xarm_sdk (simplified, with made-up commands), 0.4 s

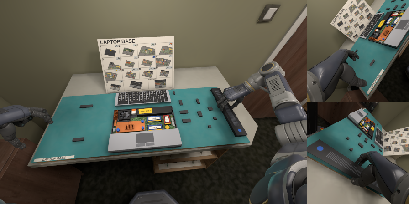R 504 -433 885, 0 0 -100, 0 100 0, 47, tips 15 14 125, 24 76 126, 7 76 125, -10 40 61, -21 39 55. L 348 356 1043, 0 0 -100, -91 42 0, 80, tips 14 1 125, 24 -94 126, 7 -95 125, -10 -40 66, -21 -39 60. Base. Camera 110 -7 1429, 65 -6 -76, -9 -100 0
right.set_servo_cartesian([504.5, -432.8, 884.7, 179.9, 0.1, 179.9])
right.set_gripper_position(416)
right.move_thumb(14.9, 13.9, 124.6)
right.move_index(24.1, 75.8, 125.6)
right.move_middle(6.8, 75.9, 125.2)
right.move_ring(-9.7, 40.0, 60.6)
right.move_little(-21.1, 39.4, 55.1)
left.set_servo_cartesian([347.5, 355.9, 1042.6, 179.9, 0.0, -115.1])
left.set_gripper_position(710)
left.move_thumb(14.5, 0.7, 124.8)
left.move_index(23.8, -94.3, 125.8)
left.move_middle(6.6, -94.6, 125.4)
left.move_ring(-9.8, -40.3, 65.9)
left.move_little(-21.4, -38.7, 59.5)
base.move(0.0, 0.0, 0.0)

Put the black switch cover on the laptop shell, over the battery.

right.set_servo_cartesian([504.5, -433.0, 890.0, 179.9, 0.1, 179.9])
right.set_gripper_position(286)
right.move_thumb(15.1, 22.7, 123.7)
right.move_index(23.7, 71.5, 125.2)
right.move_middle(6.6, 71.6, 124.3)
right.move_ring(-10.6, 41.7, 57.3)
right.move_little(-21.4, 41.2, 51.2)
left.set_servo_cartesian([347.5, 356.0, 1042.6, 179.9, 0.0, -115.1])
left.move_middle(6.6, -95.0, 125.7)
left.move_little(-21.2, -38.7, 59.7)
